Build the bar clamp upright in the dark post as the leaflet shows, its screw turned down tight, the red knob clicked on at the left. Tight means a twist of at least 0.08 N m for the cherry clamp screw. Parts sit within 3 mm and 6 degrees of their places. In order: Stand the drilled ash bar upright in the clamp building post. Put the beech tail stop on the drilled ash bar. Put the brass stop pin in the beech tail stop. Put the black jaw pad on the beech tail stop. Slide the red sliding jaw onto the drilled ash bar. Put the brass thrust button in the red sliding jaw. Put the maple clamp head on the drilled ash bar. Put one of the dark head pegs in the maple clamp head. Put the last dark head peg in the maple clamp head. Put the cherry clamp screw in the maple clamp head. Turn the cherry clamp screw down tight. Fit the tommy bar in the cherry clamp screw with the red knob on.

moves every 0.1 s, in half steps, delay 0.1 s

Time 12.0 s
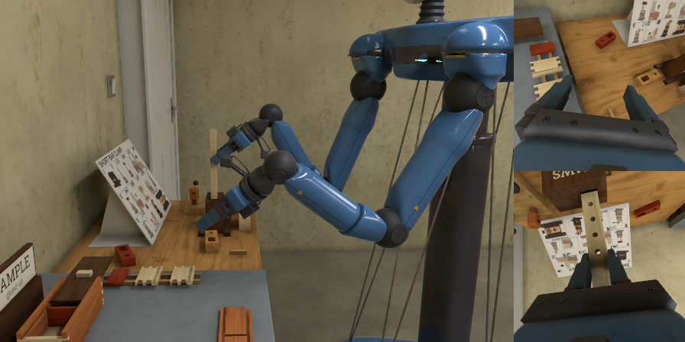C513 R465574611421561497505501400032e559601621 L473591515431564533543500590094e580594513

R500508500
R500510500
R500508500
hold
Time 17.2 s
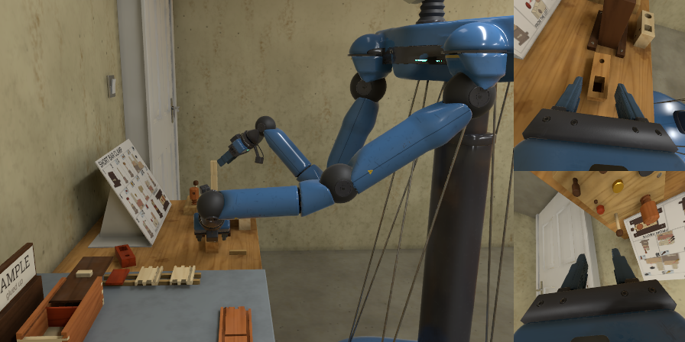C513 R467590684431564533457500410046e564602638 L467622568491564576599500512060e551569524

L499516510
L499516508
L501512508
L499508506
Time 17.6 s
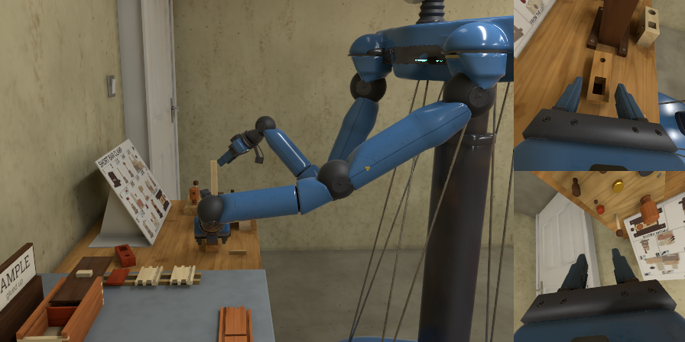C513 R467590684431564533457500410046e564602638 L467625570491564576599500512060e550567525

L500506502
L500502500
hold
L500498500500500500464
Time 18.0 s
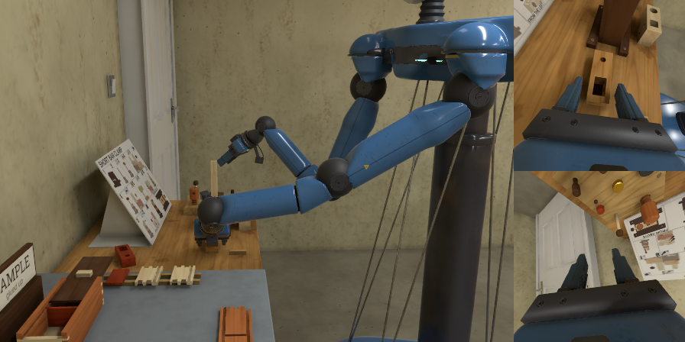C513 R467590684431564533457500410046e564602638 L467626570491564576599500512060e549566525

hold
hold
hold
hold
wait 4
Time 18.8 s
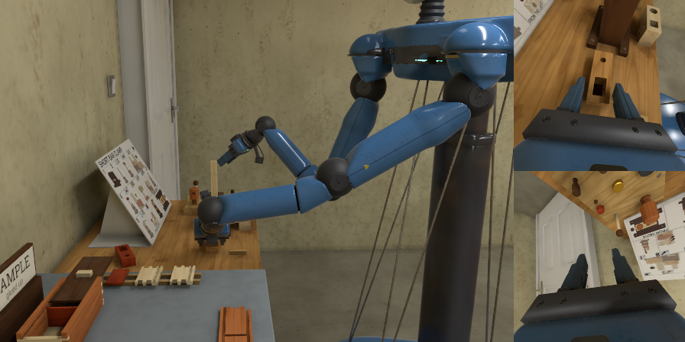C513 R467590684431564533457500410046e564602638 L467626570491564576599500512045e549566525

hold
hold
hold
L500488500
L500474500
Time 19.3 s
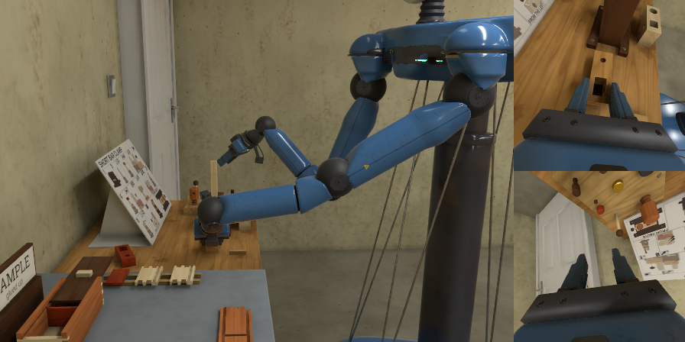C513 R467590685431564533457500410046e564602638 L467625570491564576599500512038e550566525

L500448504
L501424508
L501406512
L501396516502502500500
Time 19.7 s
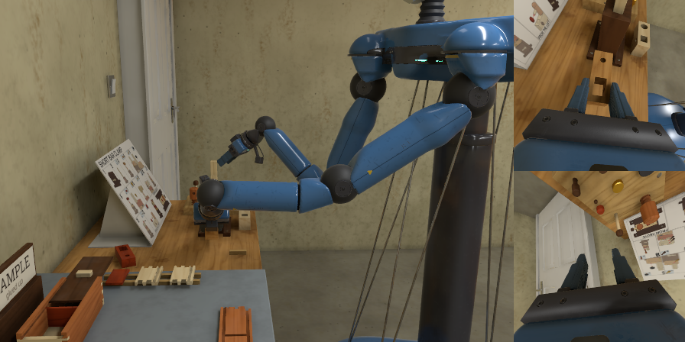C513 R467590684431564533457500410046e564602638 L467610572490564576599500512038e552570526

L500390520
L500390522
L500390524500502500500
L501390528
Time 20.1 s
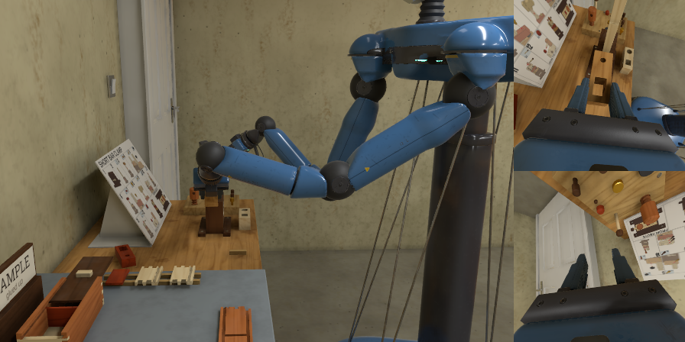C513 R467590684431564533457500410046e564602638 L467589576491564576599500512038e551568527

L499392532500502500500
L498398540502504500500
L497412557502504500500
L499432570500504500500
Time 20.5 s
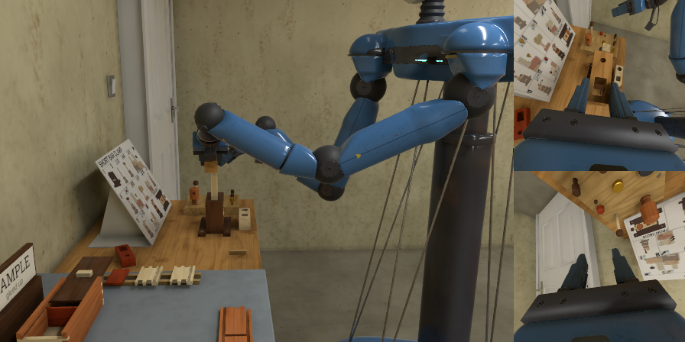C513 R467590684431564533457500410046e564602638 L466564586493564577600500509038e544556533

L498466585500504500500
L499496593500504500500
L498518587502504502500
L497528571502504502500
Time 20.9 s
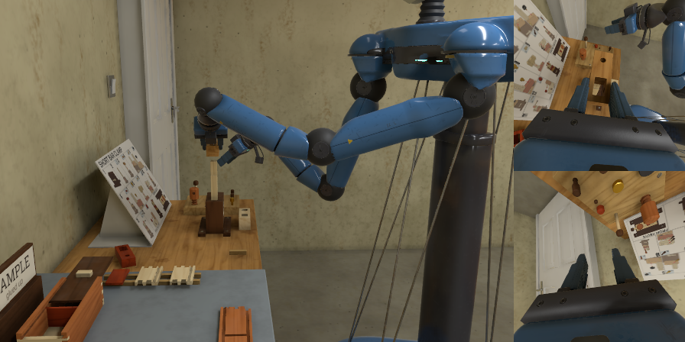C513 R467590685431564533457500410046e564602638 L466561605496564577600500505038e542548543

L498526544
L500516520
L501508506
hold
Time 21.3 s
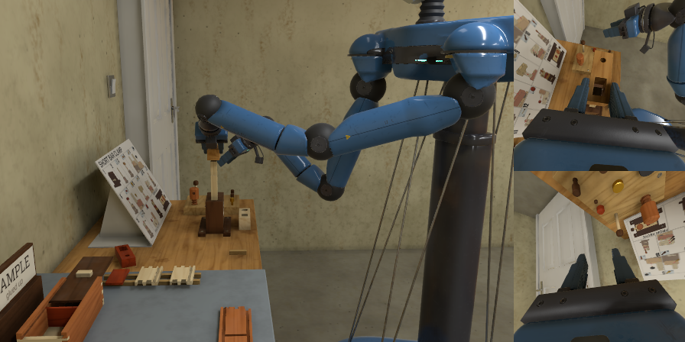C513 R467590685431564533457500410046e564602638 L466565612497564577600500505038e543547546

L500498500
L500498500
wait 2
L500502500
L500506500498500500500
L500508500
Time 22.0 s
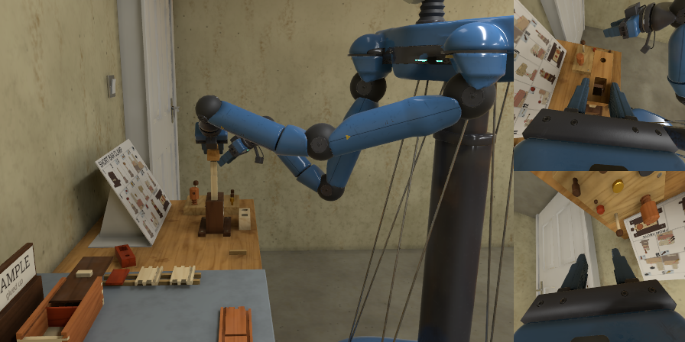C513 R467590685431564533457500410046e564602638 L466566612496564577600500505038e543547546

L500508500
L500510500
L500510500
L500510500
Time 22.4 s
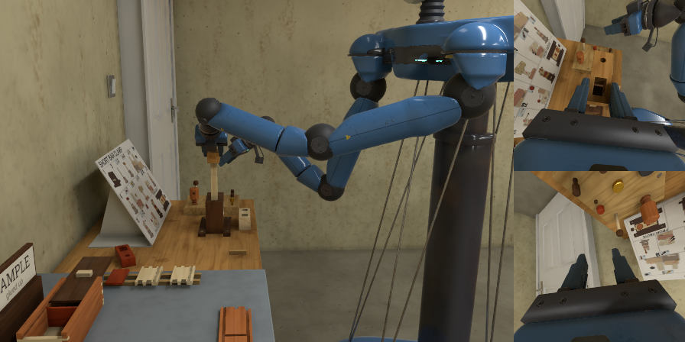C513 R467590685431564533457500410046e564602638 L465568612496564576600500505038e543547546

L502508500
L502508500
L500510500
L500510498
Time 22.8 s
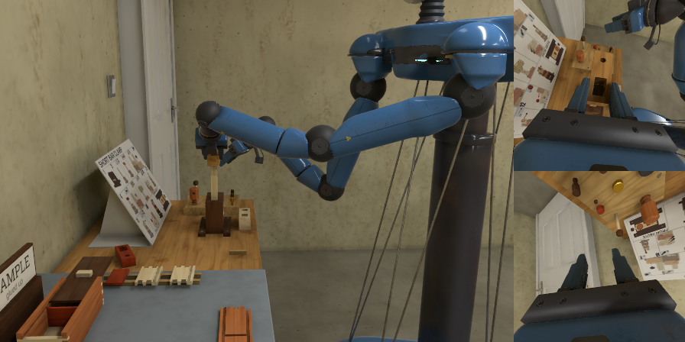C513 R467590685431564533457500410046e564602638 L465570612496564576600500505038e543548546

L500510498
L500510500
L502510500
L502508500
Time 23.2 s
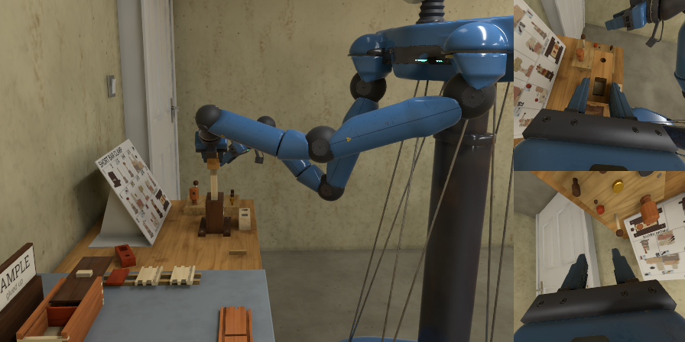C513 R467590684431564533457500410046e564602638 L465573612496564576600500505038e544549546

L500508500
L500508500
L500510500
L500510500
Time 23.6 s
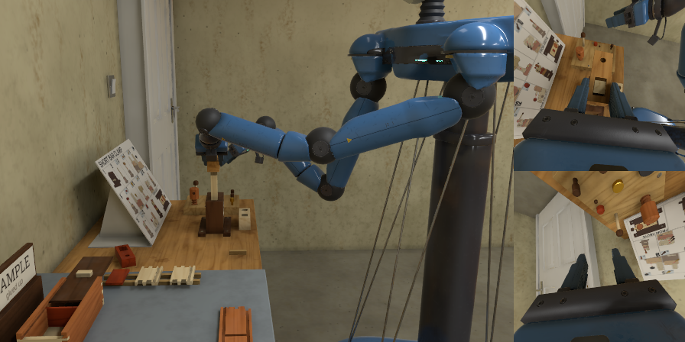C513 R467590685431564533457500410046e564602638 L465575612496564576600500505038e544550546

L502508500
L502508500
L500510500
L500510500
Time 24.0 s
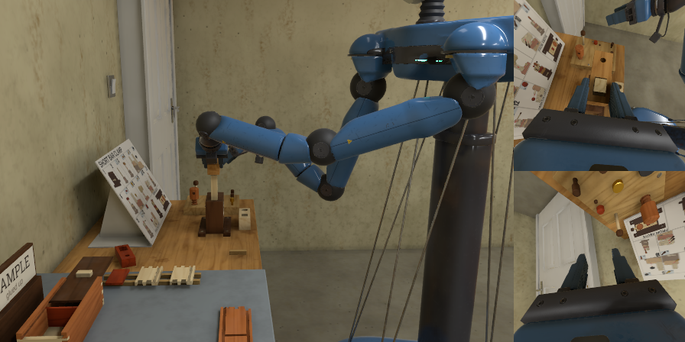C513 R467590685431564533457500410046e564602638 L465577612496564576600500505038e544551546

L500510500
hold
L502502500
hold
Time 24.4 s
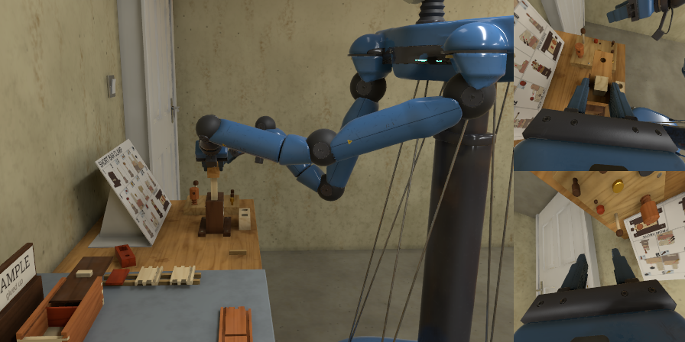C513 R467590685431564533457500410046e564602638 L465579612496564576600500505038e544551546

hold
hold
L500512498
L500528498
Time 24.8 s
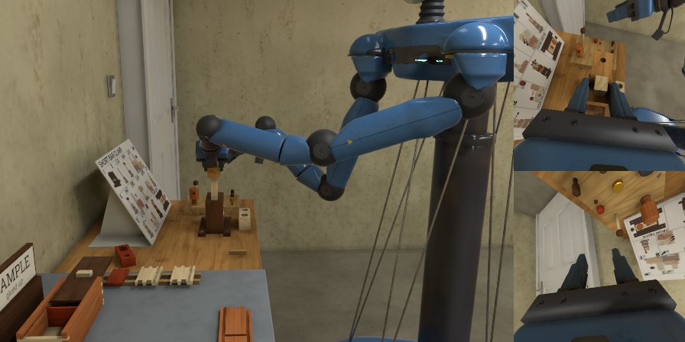C513 R467590685431564533457500410046e564602638 L465580612496565576600500504038e544551546

L500540500
L500546500
L502550500
L500548500
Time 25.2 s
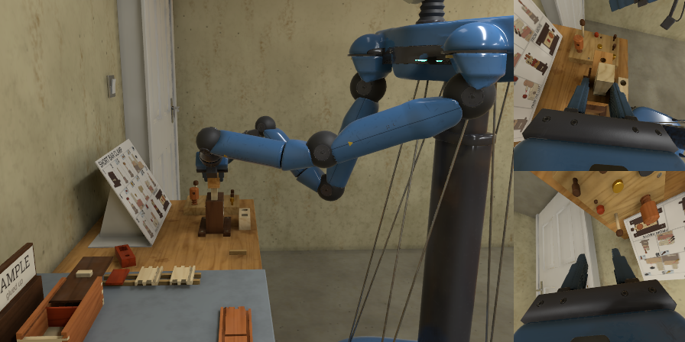C513 R467590685431564533457500410046e564602638 L465589612497564576600500504038e545552546

L500540500
L500528498
L500520498
L500510500
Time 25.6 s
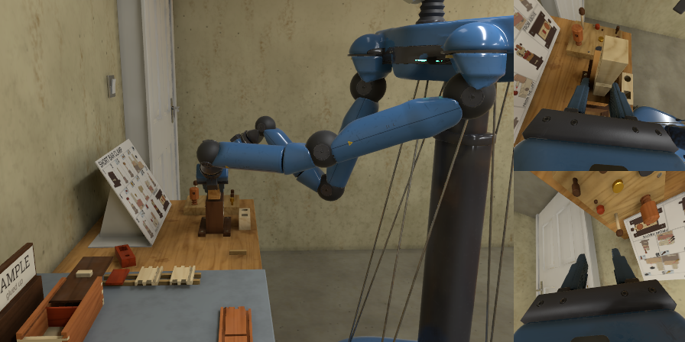C513 R467590685431564533457500410046e564602638 L465598612496564576600500505038e544551546

hold
hold
R502502496492504503500 L500500500500500500514
R503506494483508508500
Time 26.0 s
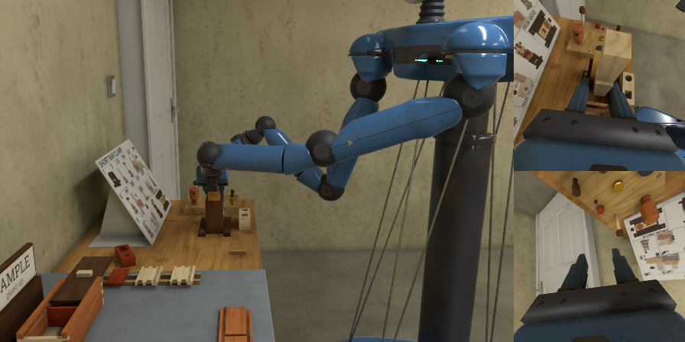C513 R467591684430564532456497410046e564602638 L465598612496564577600500505038e544551546

R505510489469514511500
R506512483457520514500 L500498500
R510514481449524517500 L500490498
R512516479443524515500 L502480496
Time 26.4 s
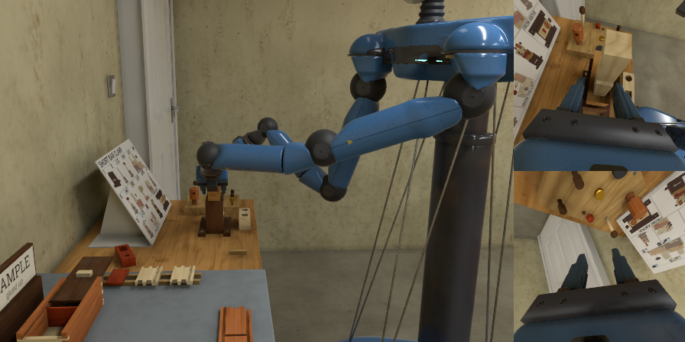C513 R468593681428565523446467423046e567603638 L465598612496564577600500505052e544551546

R510518479443524513500 L503466486
R510518479443526509500 L501454472
R512518477442526507500 L501454446
R512516477442526505500 L505460421
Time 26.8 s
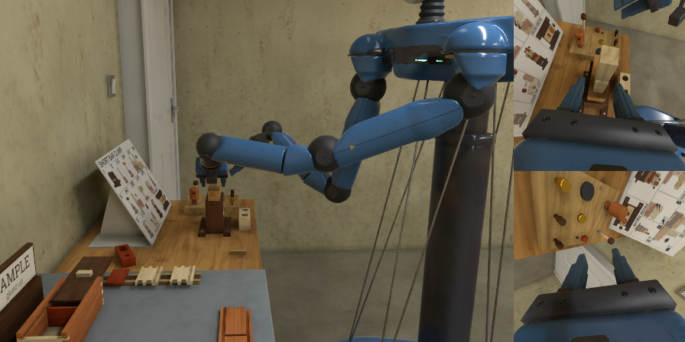C513 R471597676425566508438435457046e571604637 L466589605496564576600500505052e546556542

R510516477442526501500 L509468399
R512516479442526497500 L514476388
R512516479441526495500 L517480386500500502500
R512516479441526493500 L520482388499500508500
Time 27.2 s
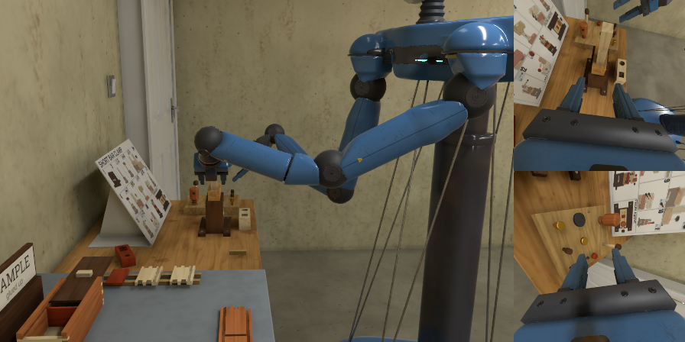C513 R473601671426567493433426503046e572604637 L468583581495564576600501505052e549564530

R512516479443526489500 L524484387496498520500
R514516479445526487500 L526486387493496531500
R514516479444528485500 L530488387490496539500
R514516479444528481484 L532488387486496545500
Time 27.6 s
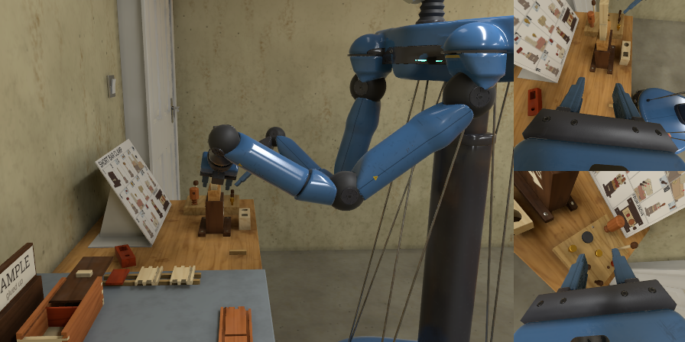C513 R476604667429567480432440542046e573604638 L473580559482565573598519508052e555573522

R512516479446528479500 L534490388480494548500
R512516479448528477500 L536492390476494544500
R512516481452526476500 L540494388470494543500
R510512483458524478500 L542494388466492539500
